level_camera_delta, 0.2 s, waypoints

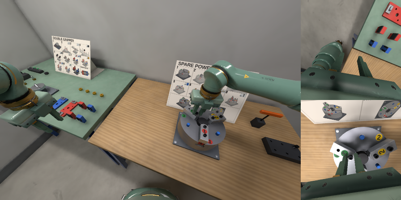R 228 393 293, 0 100 1, 99 0 -17, 21. L -373 343 200, 0 100 -1, 18 1 98, 42. Base. Camera 539, 0 72 69, 100 0 0

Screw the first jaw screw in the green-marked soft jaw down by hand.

R500500500500441500500 L500500500 B500500500
